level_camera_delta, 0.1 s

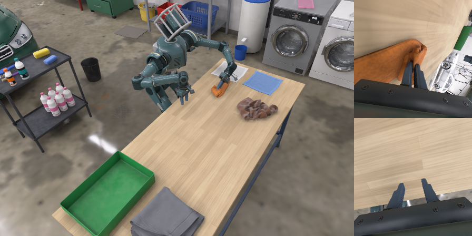R -1 1206 1418, 1 100 0, -59 0 -81, 42. L 278 1314 1693, -55 64 -53, -47 -77 -44, 6. Base. Camera 1350, -3 69 72, 100 4 0

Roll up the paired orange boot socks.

R500500500 L500499502500500500503 B500500500
